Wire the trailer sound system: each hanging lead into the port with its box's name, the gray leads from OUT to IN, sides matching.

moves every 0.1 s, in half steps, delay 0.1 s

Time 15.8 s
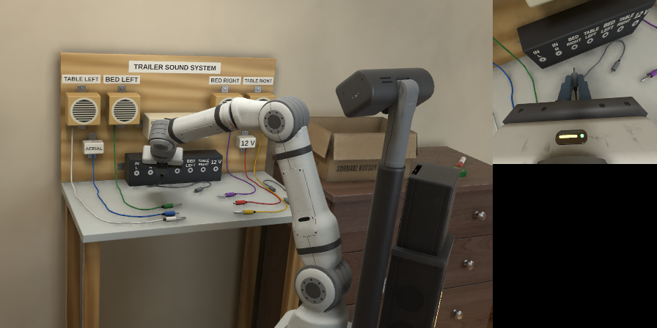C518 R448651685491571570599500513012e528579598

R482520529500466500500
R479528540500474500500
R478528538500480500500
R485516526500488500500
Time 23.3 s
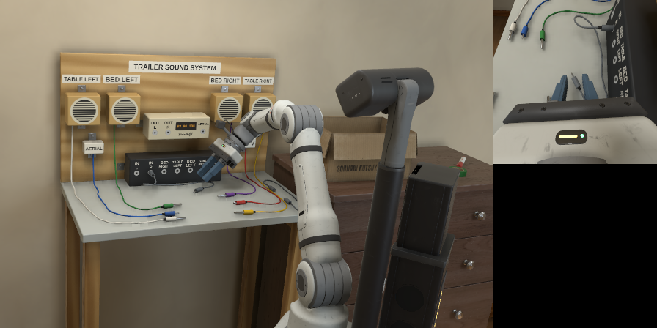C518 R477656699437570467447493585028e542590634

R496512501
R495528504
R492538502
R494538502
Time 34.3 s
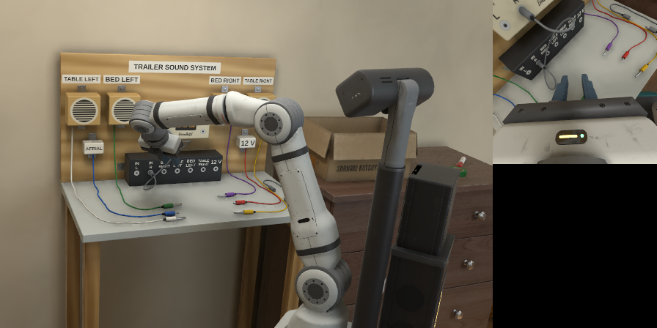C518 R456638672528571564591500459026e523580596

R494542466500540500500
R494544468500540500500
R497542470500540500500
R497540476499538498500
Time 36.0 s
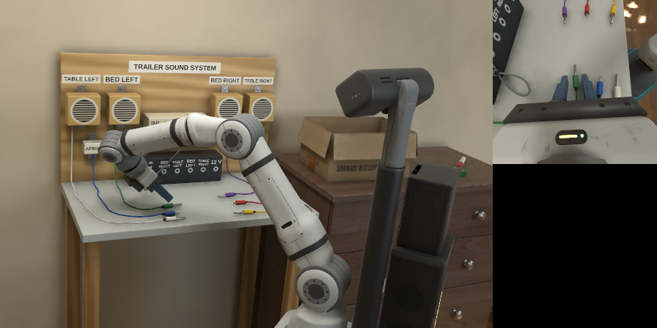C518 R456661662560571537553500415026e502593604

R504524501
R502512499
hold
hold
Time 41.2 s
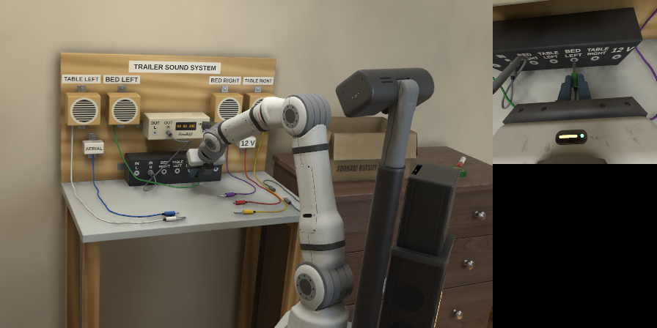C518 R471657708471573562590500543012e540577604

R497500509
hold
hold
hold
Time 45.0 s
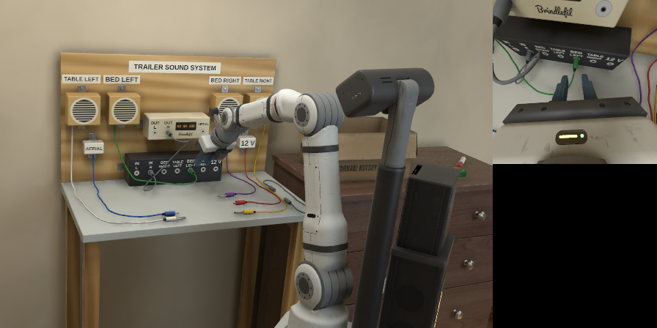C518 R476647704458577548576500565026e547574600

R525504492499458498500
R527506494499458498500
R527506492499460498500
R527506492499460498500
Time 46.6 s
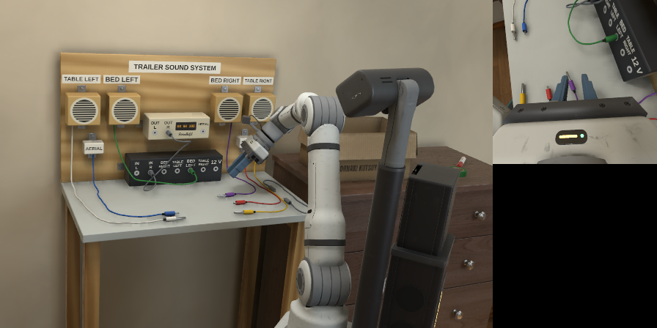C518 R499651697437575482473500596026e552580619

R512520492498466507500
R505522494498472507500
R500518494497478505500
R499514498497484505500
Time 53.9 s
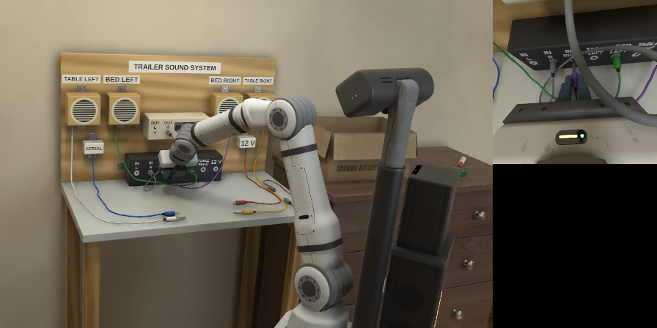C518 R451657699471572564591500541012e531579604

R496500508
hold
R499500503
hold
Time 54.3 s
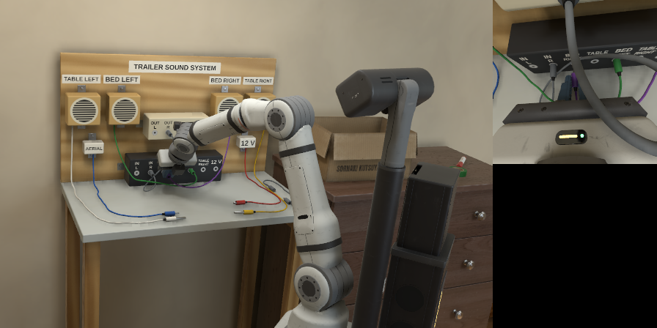C518 R450657701471572564591500541012e531579606

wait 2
R497500509
R493500517
R492500521
R492500521
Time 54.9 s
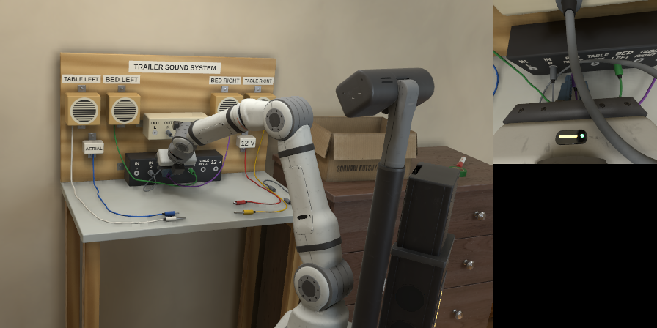C518 R450657702471572564591500541012e530580607

R491500524
R489500526
R488500529
R489500526
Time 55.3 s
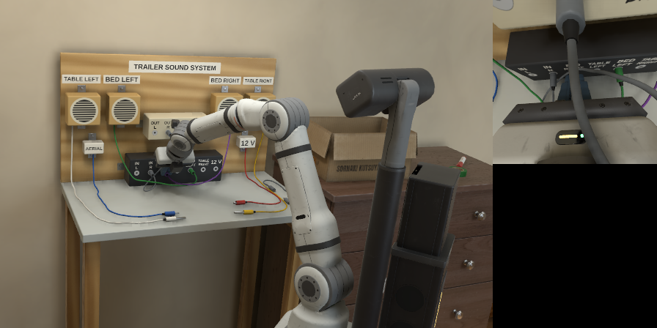C518 R448657706472572563591500541012e528582609

R491500524
hold
hold
R495500516
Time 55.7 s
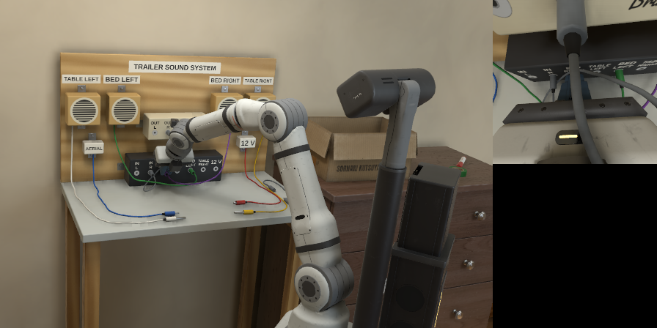C518 R448657706472573562591500541012e527582610

R499500509
R501500502
R503500497
hold
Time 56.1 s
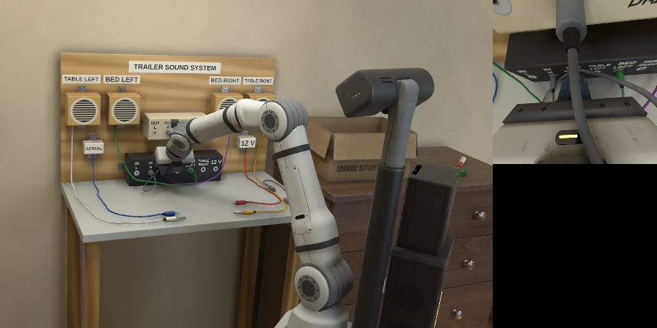C518 R448657706472572563591500541012e527582610

hold
R503498497500500500514
hold
hold
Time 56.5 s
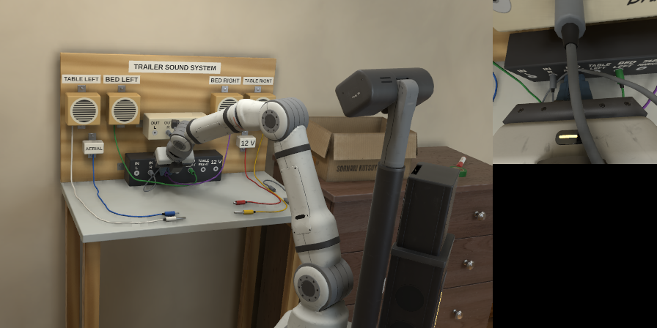C518 R448657706471572563591500541020e528582609

hold
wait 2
R499496498
R506482486500504500500
R514466471500508500500
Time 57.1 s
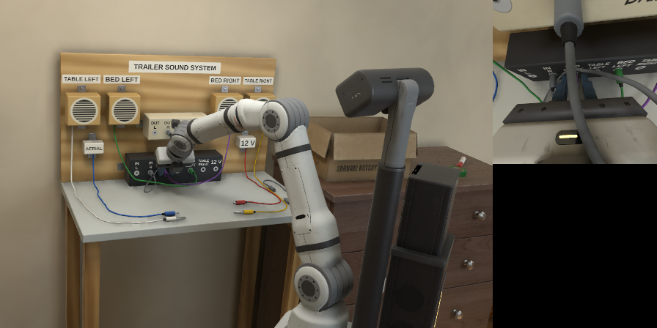C518 R448657706471572564591500541026e528581609

R521448447500514500500
R523444434500522500500
R518460431500530500500
R512484438500536500500
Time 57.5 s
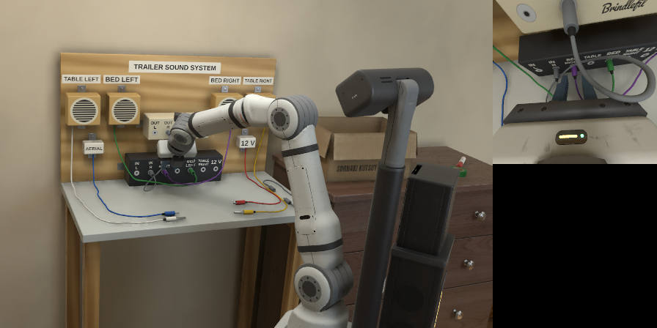C518 R452648697477572566595500533026e533578601

R507500443500540500500
R507504443500540500500
R506504446500538500500
R506506446500538500500
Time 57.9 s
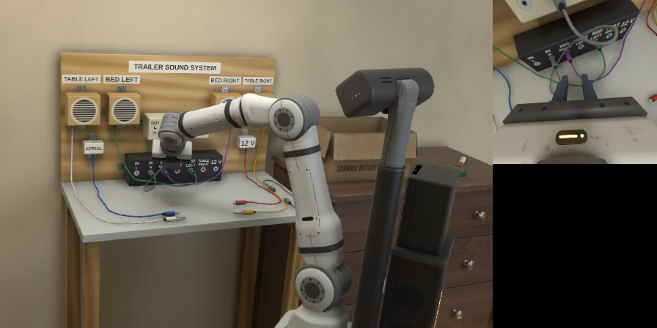C518 R455646685495571570600500507026e532577596

R505506444500538500500
R507506443500540500500
R505506444498540501500
R505508444497538499500
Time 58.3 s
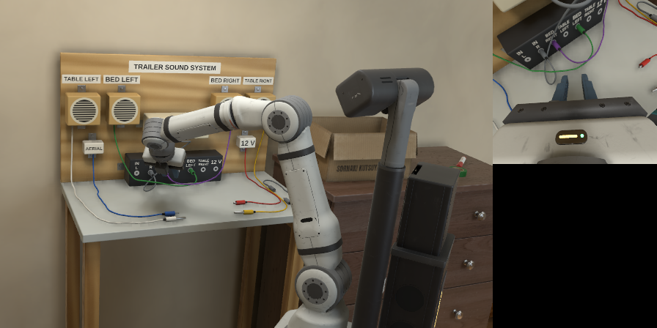C518 R456647674514571569598500480026e528578594

R505506442500538500500
R507506441500538500500
R505506442500538500500
R507506441497538499500
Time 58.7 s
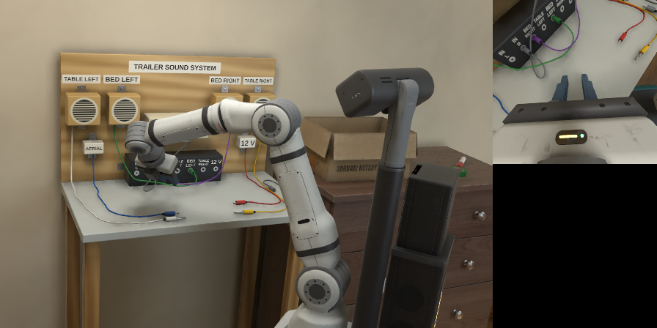C518 R457648662531571563589501455026e522580593

R504506440499540498500
R504506440500540500500
R505508442500538500500
R505508444498538501500
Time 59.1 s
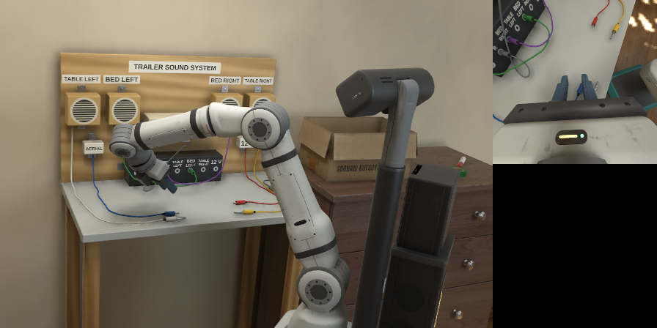C518 R458650650548571552574500432026e516583593

R505512450499538498500
R503516463499538498500
R503522476500532500500
R503522489500528500500
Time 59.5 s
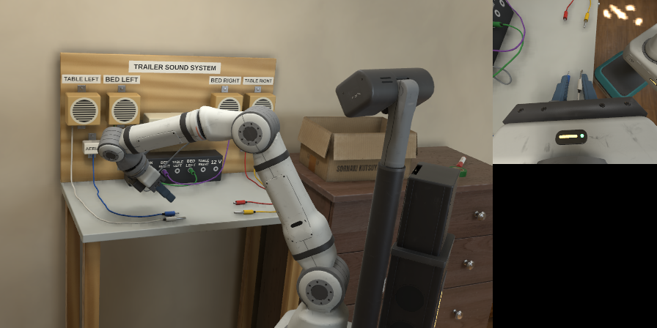C518 R460652640560570538554500416026e510586593

R503520495500522500500
R501514497498516501500
R501508497
R500502500500502500500
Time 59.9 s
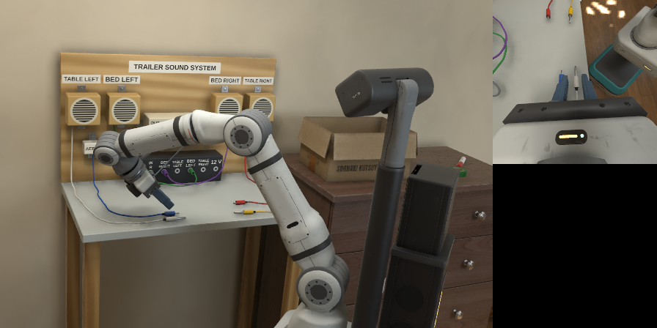C518 R460656638565571528539500408026e507588595

R500500500
hold
hold
hold
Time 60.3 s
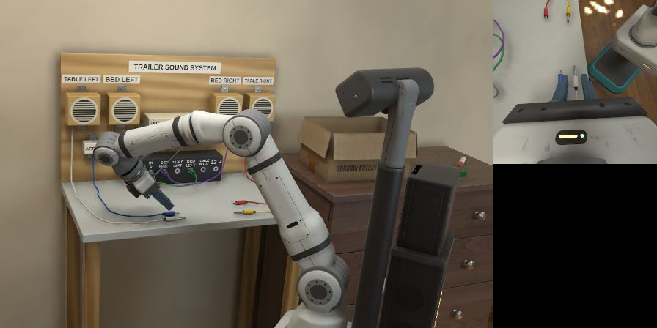C518 R460656638565571527538500408026e506588595

R503514501
R505528503
R506538505
R505538503
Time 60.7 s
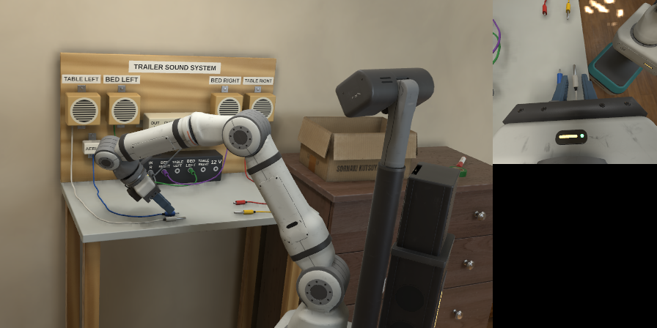C518 R461660639565571527539500408026e506589596

R504532501
R504524501
R503512501
hold
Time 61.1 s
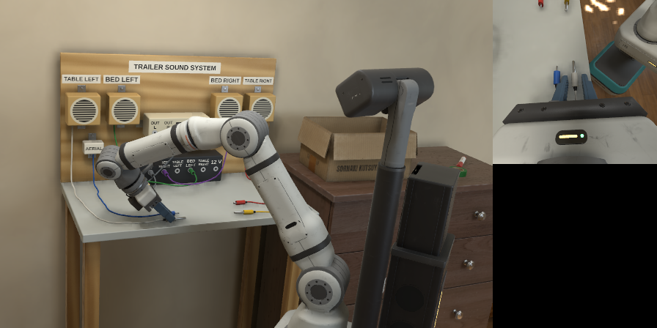C518 R461666639565571527539500408026e505589596

R500500500
hold
hold
R500500500500500500474
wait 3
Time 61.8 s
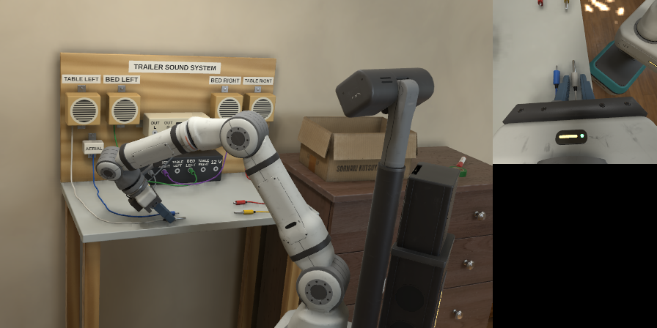C518 R461666639565571527539500408015e505590596

hold
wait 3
R500488500500496500500
R499468503500488500500
R500444506500478500500
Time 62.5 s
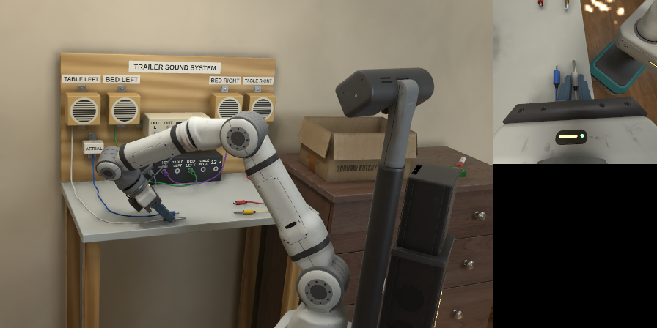C518 R461665639565570528539500408012e505589596

R500430515501468502500
R503428524500462500500
R504436534500460500500
R507450544500460500500
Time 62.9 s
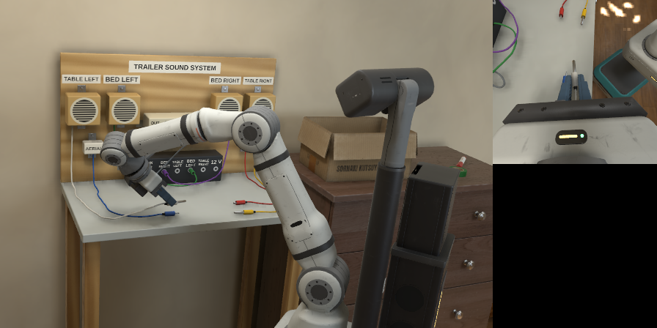C518 R461653642558571540557500418012e512584593

R514464550502462499500
R519478555502462499500
R522490558500460500500
R527498559500460500500
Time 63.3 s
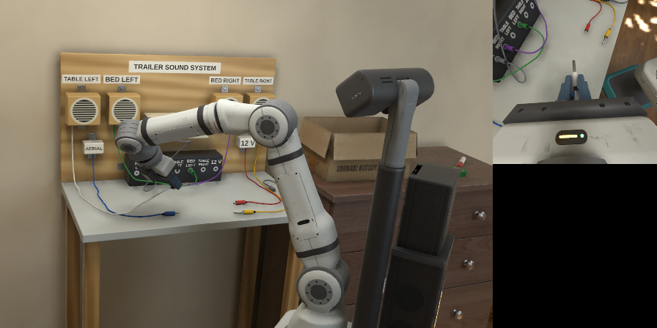C518 R463645651545571554577500436012e522580591

R527502559501460502500
R527504559500460500500
R527502561500460500500
R527502559500460500500
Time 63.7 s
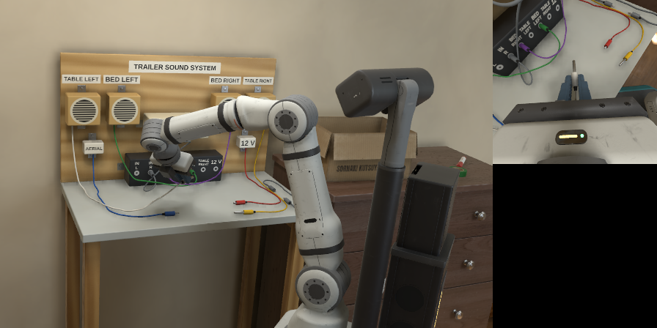C518 R469646663529571564592500460012e533576590

R524502557501460502500
R518504557501460502500
R508506558500460500500
R495508558500462500500
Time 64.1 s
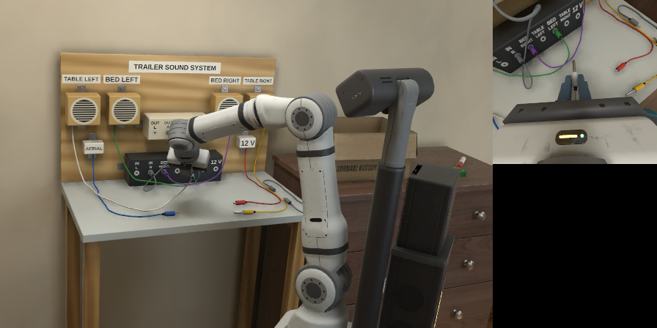C518 R473647675509571569599500487012e542573589

R483508560500462500500
R476512558502460499500
R472516557502460499500
R472524551500464500500
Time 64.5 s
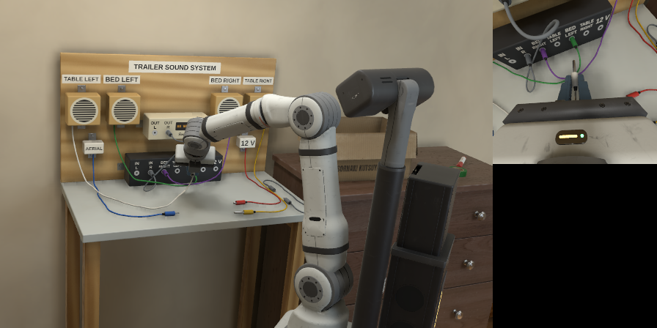C518 R470649687490572569599500514012e543574592

R474532544500470500500
R480536536500474500500
R485530526501480502500
R492520515501488502500
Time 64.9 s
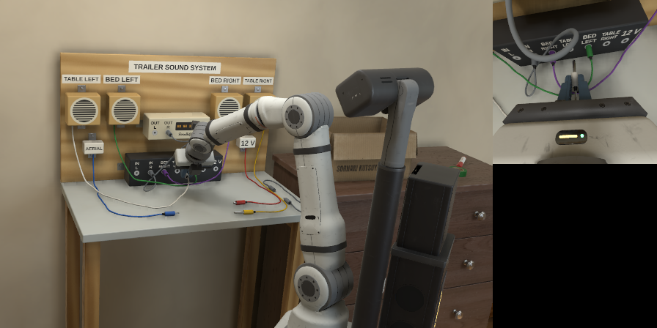C518 R465655696475572565593499536012e540575598

R497510505
hold
R500498500
hold
R499500503
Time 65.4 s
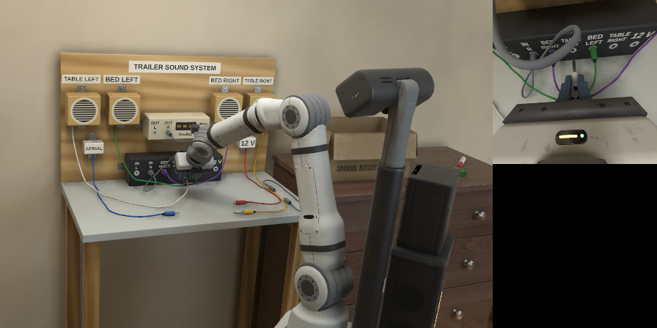C518 R464657698471571564591500541012e539576600

R493500513499498498500
R489498524497498499500
R489498526
R491498519
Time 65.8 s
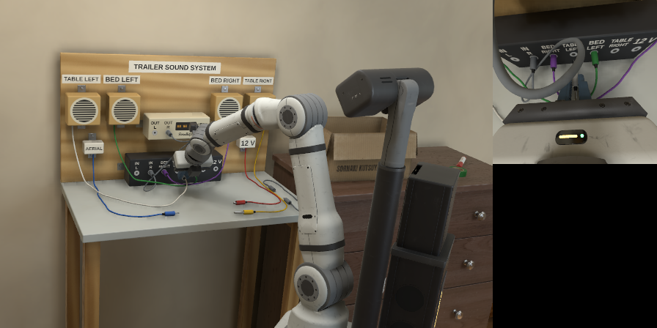C518 R462657701471572563591500541012e538577602

R494498514
R495498512
R497500511
R497500509
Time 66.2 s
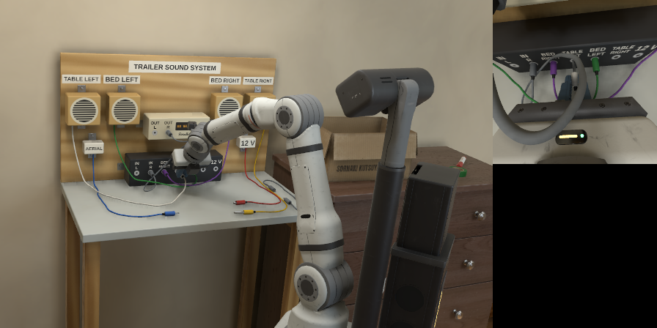C518 R461657704471572563591500541012e536578605

hold
hold
hold
R496500508
R493500517
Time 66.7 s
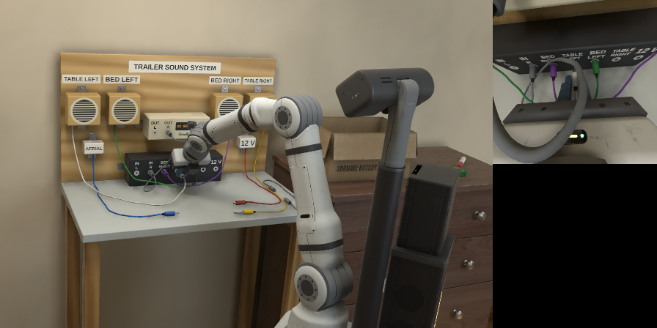C518 R460657705471572563591500541012e535578605

R490500522
R489498524
R489500524
R487500527
